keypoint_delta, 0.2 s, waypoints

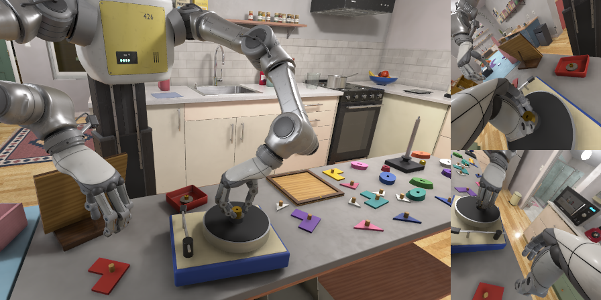R -218 322 432, 0 100 0, 88 0 -48, 49, tips 13 18 134, 25 83 135, 7 83 135, -11 84 131. L 42 381 565, 0 100 0, 100 0 8, 19, tips 16 -32 134, 25 -66 135, 7 -68 135, -11 -62 131. Camera 504, 1 37 93, 100 -3 0

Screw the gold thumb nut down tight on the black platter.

R500500499496501502504501498t500499500i501500499m500500500 L500500499486499499512499500t500501500i500499500m500499500r500499500
